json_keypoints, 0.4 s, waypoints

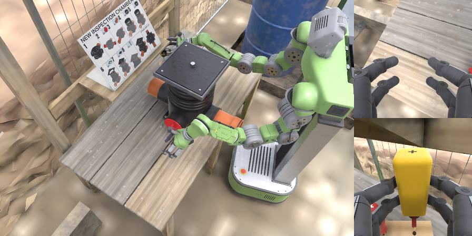R 829 -273 239, 92 30 -24, 31 -95 0, 34, tips 18 -24 146, 18 26 146, -18 26 146, -18 -25 145. L 589 413 278, 55 14 -82, 10 -99 -10, 45, tips 19 30 147, 18 -31 146, -18 -31 147, -18 31 147. Base. Camera 383 1004 1474, 15 -53 -83, -96 -27 0
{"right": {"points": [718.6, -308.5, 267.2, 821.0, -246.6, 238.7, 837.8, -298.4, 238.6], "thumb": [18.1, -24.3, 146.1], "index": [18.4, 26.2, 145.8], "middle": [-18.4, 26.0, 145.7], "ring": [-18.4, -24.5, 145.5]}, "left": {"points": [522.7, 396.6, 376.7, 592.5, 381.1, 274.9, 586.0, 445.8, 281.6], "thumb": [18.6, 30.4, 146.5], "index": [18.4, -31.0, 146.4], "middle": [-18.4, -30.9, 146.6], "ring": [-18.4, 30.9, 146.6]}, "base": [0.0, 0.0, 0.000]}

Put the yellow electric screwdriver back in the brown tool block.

{"right": {"points": [717.0, -306.8, 246.2, 821.4, -251.8, 216.6, 833.8, -290.0, 216.5], "thumb": [18.4, 14.6, 126.1], "index": [19.4, -28.9, 106.8], "middle": [-17.4, -28.1, 108.6], "ring": [-19.4, 26.6, 112.5]}, "left": {"points": [522.4, 396.7, 376.8, 592.3, 380.9, 275.0, 585.7, 446.1, 281.8], "thumb": [18.6, 29.7, 146.8], "index": [18.4, -31.4, 147.1], "middle": [-18.4, -30.8, 146.4], "ring": [-18.4, 30.8, 146.7]}}
